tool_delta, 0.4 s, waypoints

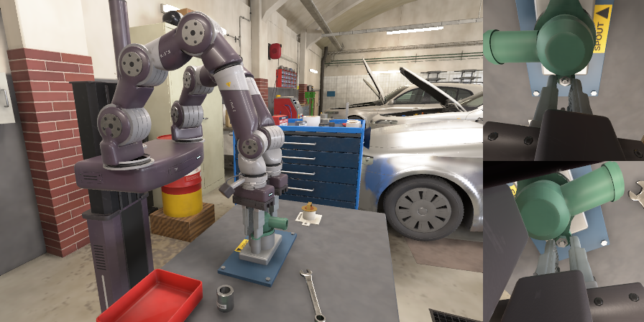R 25 339 655, 0 100 0, 82 0 -58, 18. L 73 340 756, 0 100 0, -82 0 57, 18. Base. Camera 433, 0 23 97, 100 2 0

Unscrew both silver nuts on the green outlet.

R502492500500500593482 L503492500500500594482 B500500500
